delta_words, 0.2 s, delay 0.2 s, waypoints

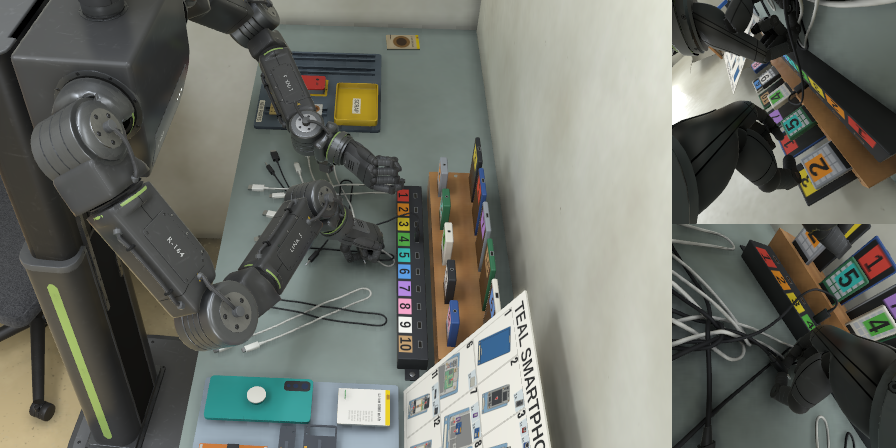R 55 1111 1011, 2 100 -7, 96 0 26, 0, tips 15 30 90, 15 47 91, 5 37 56, -8 34 51, -18 33 46. L 133 1002 1129, 98 14 12, -12 0 99, 13, tips 14 -22 90, 14 -57 92, 5 -37 62, -8 -34 55, -18 -33 50. Base. Camera 1109, 0 71 71, 100 0 0

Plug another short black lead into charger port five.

R right 0t501507497i502492496m500501496r500501497l500501498 L right 0 open 1t500500500i499500500m500500500r500500500l500500500 B500501500
